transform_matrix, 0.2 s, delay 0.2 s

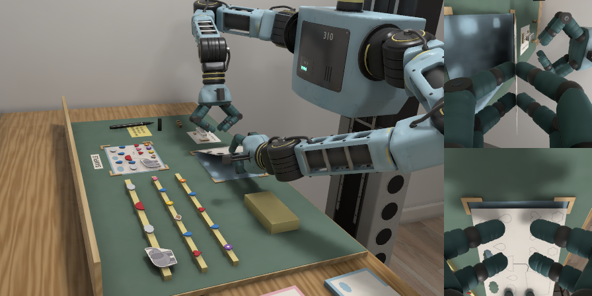R 337 -105 62, 0 26 -97, -100 0 0, 20, tips 19 -18 109, 19 18 109, -19 18 109, -19 -18 109. L 335 42 74, 0 -95 -30, 0 -30 95, 0, tips 19 4 130, 19 -9 130, -19 -8 130, -19 5 130. Base. Camera 737 875 451, -36 -85 -37, -93 37 5
right matrix: 0.005 -1.000 -0.002 0.337 -0.966 -0.005 0.260 -0.105 -0.260 0.000 -0.966 0.062; gripper: 0.020; thumb: 0.019 -0.018 0.109; index: 0.019 0.018 0.109; middle: -0.019 0.018 0.109; ring: -0.019 -0.018 0.109
left matrix: 1.000 0.003 0.001 0.335 0.001 -0.305 -0.952 0.042 -0.003 0.952 -0.305 0.074; gripper: 0.000; thumb: 0.019 0.004 0.130; index: 0.019 -0.009 0.130; middle: -0.019 -0.008 0.130; ring: -0.019 0.005 0.130
base: 0.000 0.000 0.000

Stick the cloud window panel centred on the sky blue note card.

right matrix: 0.005 -1.000 -0.002 0.337 -0.965 -0.005 0.260 -0.105 -0.261 0.000 -0.965 0.062
left matrix: 1.000 0.002 0.004 0.335 0.004 -0.306 -0.952 0.042 0.000 0.952 -0.306 0.071; thumb: 0.019 -0.001 0.128; index: 0.019 -0.002 0.127; middle: -0.019 -0.002 0.127; ring: -0.019 -0.001 0.127
